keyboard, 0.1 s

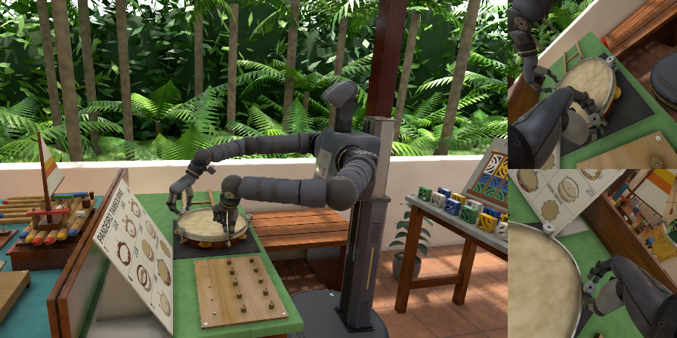R -267 510 1243, 0 100 0, -79 0 -61, 33, tips 15 23 124, 24 71 125, 6 71 125, -10 41 63, -21 39 57. L -65 511 1060, 0 100 -1, 29 -1 -96, 33, tips 15 -23 124, 24 -71 125, 6 -71 125, -10 -41 64, -22 -40 57. Base. Camera 581, 1 26 97, 100 -4 0

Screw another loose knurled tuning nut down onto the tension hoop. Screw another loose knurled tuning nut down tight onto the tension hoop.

R> q8 L> a1 f1 s1 q9
